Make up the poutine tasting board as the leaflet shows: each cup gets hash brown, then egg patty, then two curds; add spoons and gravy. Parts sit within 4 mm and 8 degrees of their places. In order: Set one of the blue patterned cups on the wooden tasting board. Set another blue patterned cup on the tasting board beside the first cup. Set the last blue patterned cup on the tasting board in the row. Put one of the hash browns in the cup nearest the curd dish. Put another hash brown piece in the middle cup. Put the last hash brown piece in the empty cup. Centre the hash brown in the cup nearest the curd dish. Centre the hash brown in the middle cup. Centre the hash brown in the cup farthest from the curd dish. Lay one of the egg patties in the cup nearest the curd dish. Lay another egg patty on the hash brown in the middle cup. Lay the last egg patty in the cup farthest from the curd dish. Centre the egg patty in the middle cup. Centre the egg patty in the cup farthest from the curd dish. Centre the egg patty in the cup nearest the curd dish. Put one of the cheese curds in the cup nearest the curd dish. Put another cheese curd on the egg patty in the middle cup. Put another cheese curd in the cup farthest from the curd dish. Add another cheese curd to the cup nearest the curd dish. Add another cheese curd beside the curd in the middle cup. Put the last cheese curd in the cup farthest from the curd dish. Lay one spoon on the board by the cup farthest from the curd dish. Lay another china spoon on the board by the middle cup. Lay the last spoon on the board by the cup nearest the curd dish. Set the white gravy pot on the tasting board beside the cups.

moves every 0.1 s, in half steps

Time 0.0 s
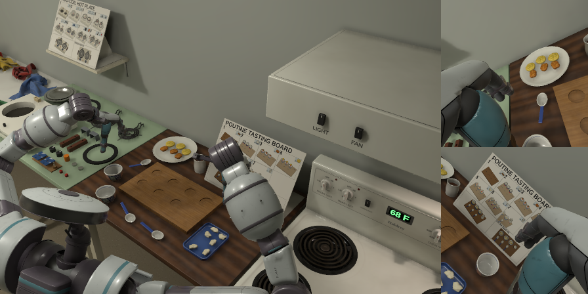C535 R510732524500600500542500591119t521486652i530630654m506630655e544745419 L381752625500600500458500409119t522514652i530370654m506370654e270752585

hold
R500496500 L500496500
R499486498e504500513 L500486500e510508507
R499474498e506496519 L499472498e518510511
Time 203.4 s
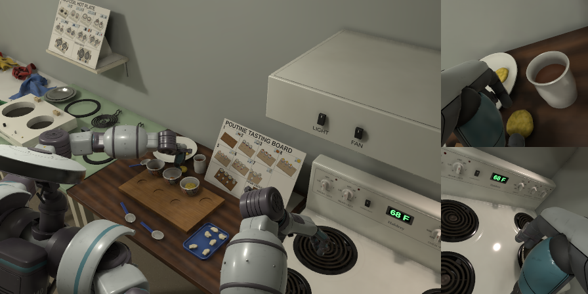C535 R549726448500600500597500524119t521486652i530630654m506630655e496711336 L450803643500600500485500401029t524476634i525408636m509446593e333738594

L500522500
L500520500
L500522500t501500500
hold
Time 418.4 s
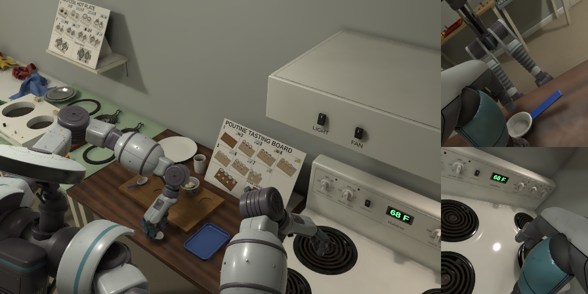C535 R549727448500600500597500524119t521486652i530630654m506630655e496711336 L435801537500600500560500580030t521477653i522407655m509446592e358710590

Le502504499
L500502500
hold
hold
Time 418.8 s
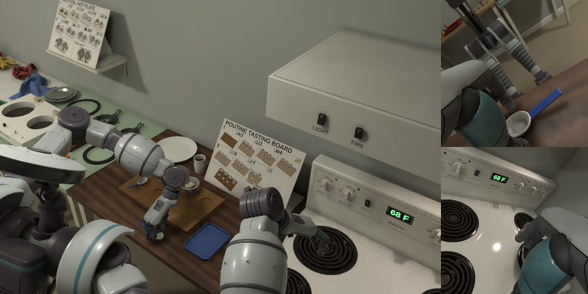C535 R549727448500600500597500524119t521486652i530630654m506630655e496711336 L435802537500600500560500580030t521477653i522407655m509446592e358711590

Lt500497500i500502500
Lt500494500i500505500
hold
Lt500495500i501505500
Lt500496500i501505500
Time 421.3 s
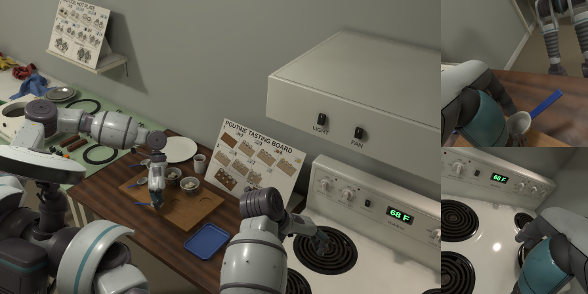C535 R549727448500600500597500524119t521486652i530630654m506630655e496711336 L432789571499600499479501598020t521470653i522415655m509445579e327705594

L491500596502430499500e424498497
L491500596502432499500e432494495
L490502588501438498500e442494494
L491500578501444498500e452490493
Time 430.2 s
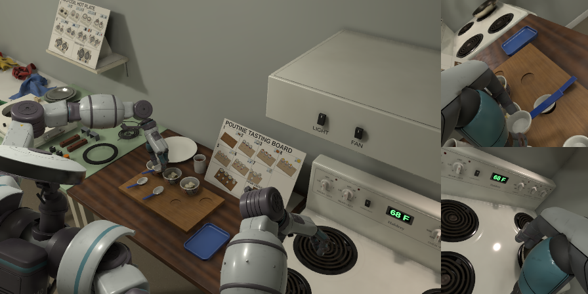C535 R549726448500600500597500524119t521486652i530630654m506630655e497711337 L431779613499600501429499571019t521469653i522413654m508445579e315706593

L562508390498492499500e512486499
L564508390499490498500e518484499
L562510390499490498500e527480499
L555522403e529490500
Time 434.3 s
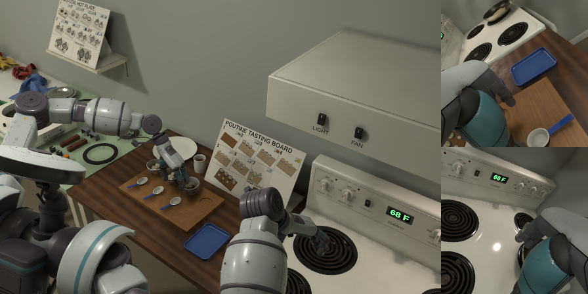C535 R549727448500600500597500524119t521486652i530630654m506630655e496711337 L449773581500600499422500563065t521495655i526388657m506431634e323695592

Lt500525496i507477497m499433534
Li506488497m504454510
Lm503479500
Lt500502500
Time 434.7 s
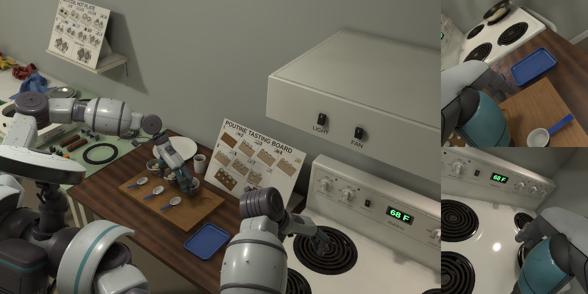C535 R549727448500600500597500524119t521486652i530630654m506630655e496711337 L449773581500600499422500563119t521514652i533371653m509372654e323695592

hold
hold
hold
L496502514500492500500t500492501i500507501m500504500
L491502532500480500500t500488501i500511501m500508500
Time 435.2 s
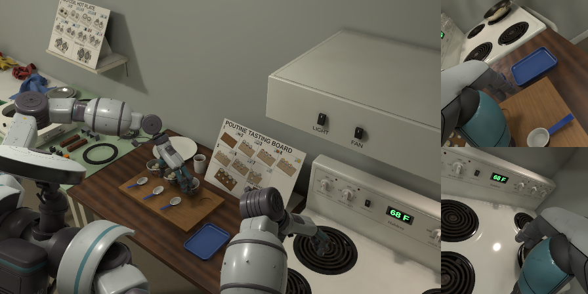C535 R549727448500600500597500524119t521486652i530630654m506630655e496711337 L449773582500600499421500561119t521512652i534372654m509371654e322695592

L484504559500466500500t500486501i500513501m500511500e471482494
L481504578502456499500t500488500i500511500m500511500e468472491
L486506594502446499500t500493500i500510500m500511500e476464488
L494506600500440500500t500494500i500505500m500511500e490462488
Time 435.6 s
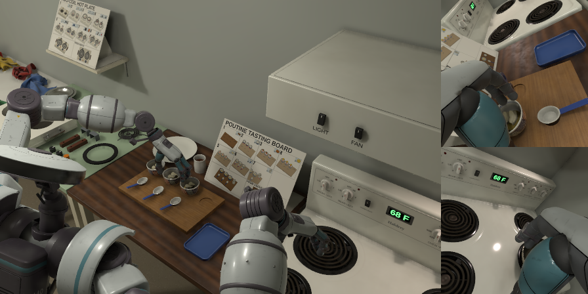C535 R549726448500600500597500524119t521486652i530630654m506630655e496711336 L445774598500600499406500533090t521496653i534387654m509384654e316690590

L507506604500438500500t500495500i500505500m500505500e515454487
L522506604502440499500m500505500e536454487
L542504600504442499500t500495500m500500501e558466491
L558508593504444501500t500499500m500501500e570490498
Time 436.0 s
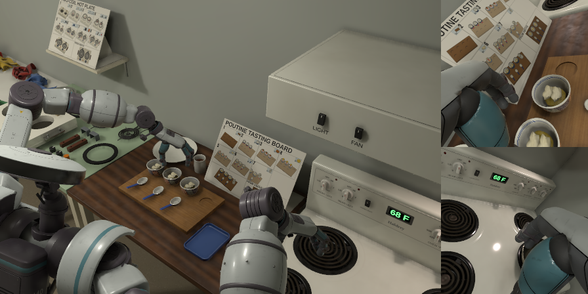C535 R549727448500600500597500524119t521486652i530630654m506630655e496711337 L449776619500600498401500489079t521492653i534392654m509391654e323683588

L577504586504446501500i500501500m500501500e580514504
L586508579504450499500e592520502
L583514570502456499500e596524499
L576508559504462499500e586522496
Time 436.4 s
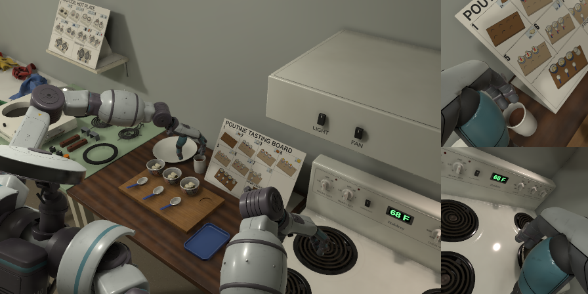C535 R549726448500600500597500524119t521486652i530630654m506630655e496711337 L466777637500600498411499454078t522491653i534393654m509392654e341688589

L551520539504474499500e567518495
L530524523504486499500
L511516509504494499500
hold
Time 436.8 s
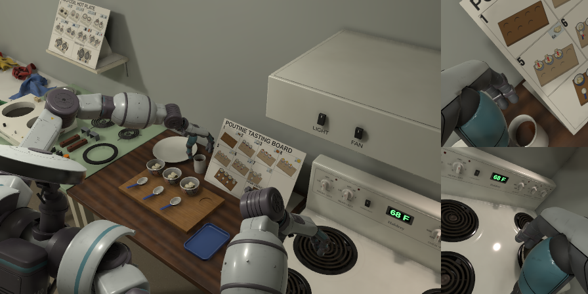C535 R549727448500600500597500524119t521486652i530630654m506630655e496711336 L473781643500600499418499443078t522491653i534393654m509392654e351691588

L500500500
hold
hold
hold
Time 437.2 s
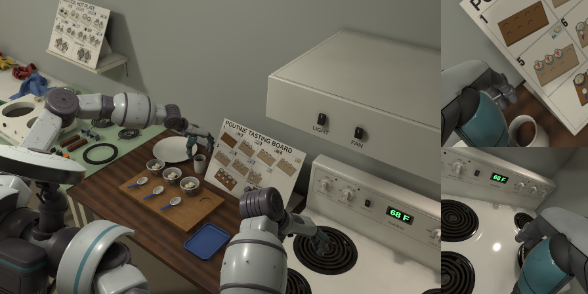C535 R549727448500600500597500524119t521486652i530630654m506630655e496711336 L473781643500600500418500443078t522491653i534393654m509392654e351691588

L498520501
L498538501501500502500e498528507
L498550501e499544511
L499544502
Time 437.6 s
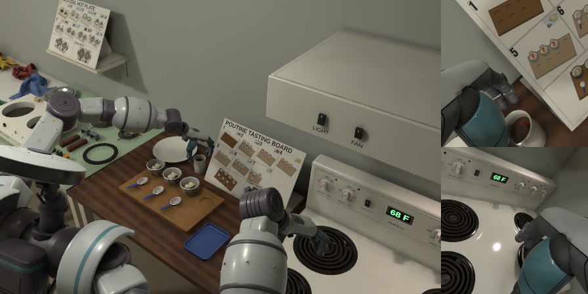C535 R549727448500600500597500524119t521486652i530630654m506630655e496711336 L473788643499600500418499443078t522491653i534393654m509392654e351696590

L498536501
L499526498
hold
L500502500
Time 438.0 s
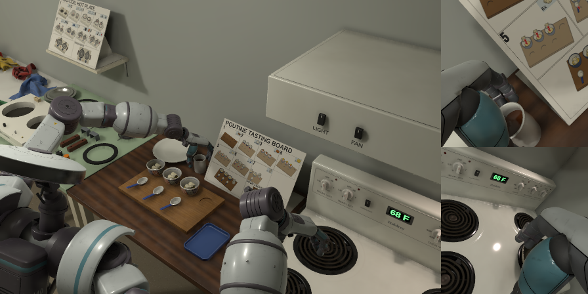C535 R549727448500600500597500524119t521486652i530630654m506630655e496711336 L473794643499600500418499443078t522491653i534393654m509392654e351700590

hold
hold
Lt500498500i500502500m500502500
L501500502501500498500t500494500i500506500m500505500
hold
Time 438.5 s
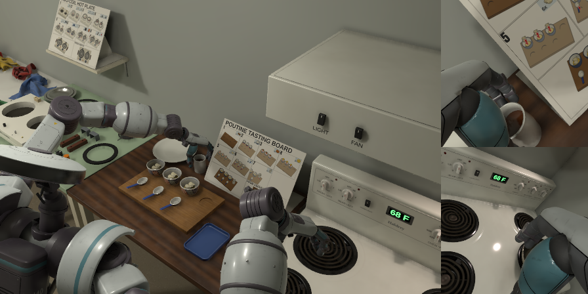C535 R549727448500600500597500524119t521486652i530630654m506630655e496711336 L473793643500600500418500443076t522491653i534394654m509393654e351700590

L500500500500500500500t500495500i500505500m500505500
L500496500t500496500i500505500m500505500
L500494500t500496500i500505500m500505500
L500490500t500496500i500505500m500505500
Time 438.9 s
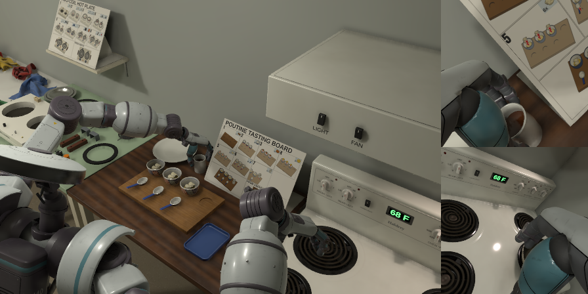C535 R549727448500600500597500524119t521486652i530630654m506630655e496711336 L473793643500600500418500443062t522484653i534402654m509400654e351699590

L499486498t500496500i500505500m500505500
L500472500t500496500i500505500m500505500
L500458500t500496500i500505500m500505500
L500438500t500501500i500505500m500505500e492466494
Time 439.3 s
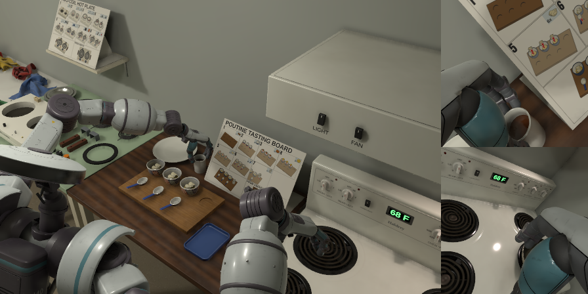C535 R549727448500600500597500524119t521486652i530630654m506630655e496711336 L473788643500600500418500443054t522480653i534407654m509406654e350697590

L500422500i500499500m500505500e491460492
L500408500i500498500m500505500e489458491
L499408498m500505500e489462491
L499414498m500505500e493464492
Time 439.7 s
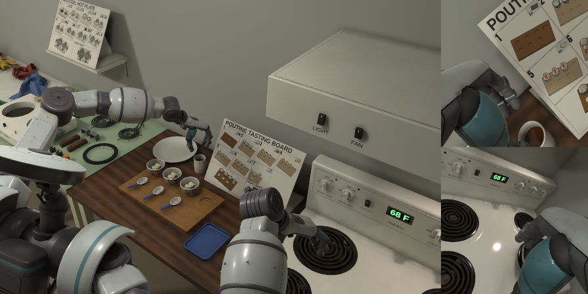C535 R549727448500600500597500524119t521486652i530630654m506630655e497711337 L473769643500600500418500443051t522481653i534407655m509412654e347688588

L501424496m500505500e493464490
L503450480m500505500
L505478461m500505500
L510496441m500505500
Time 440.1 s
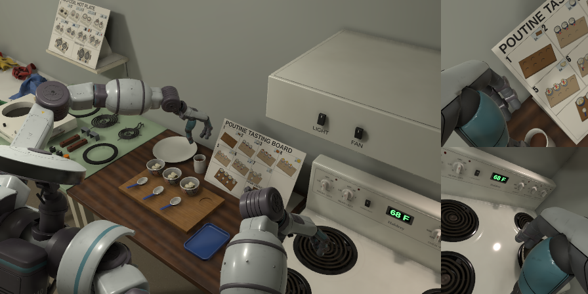C535 R549727448500600500597500524119t521486652i530630654m506630655e496711337 L473758639500600500418500443048t522481653i534407655m509419654e346681586

L514514425m500505500
L514530413m500505500e508468485
L515534408m500505500e511464482
L514538406m500505500e518468482
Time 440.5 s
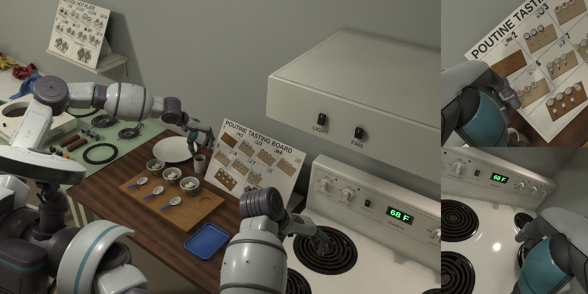C535 R549726448500600500597500524119t521486652i530630654m506630655e497711337 L476763621500600501418501443045t522481653i534407655m509425654e347675583

L514538406m500505500e519482488
L514540404m500505500e511508501
L512540407m500505500e514516504
L514538411m500505500e522506498
